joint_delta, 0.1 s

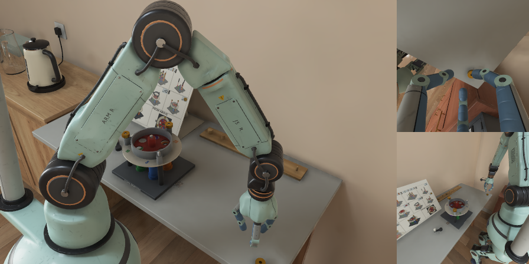R joints 52 24 120 12 33 27, 240 -330 98, 0 1 -100, 1 -100 -1, 40, tips 0 -28 146, 24 14 146, -24 15 146. Torso joints 280. Base. Camera -310 -558 847, 64 48 -59, 61 -79 1

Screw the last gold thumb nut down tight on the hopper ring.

R532556468504476444501t500500501i500500500m500500500
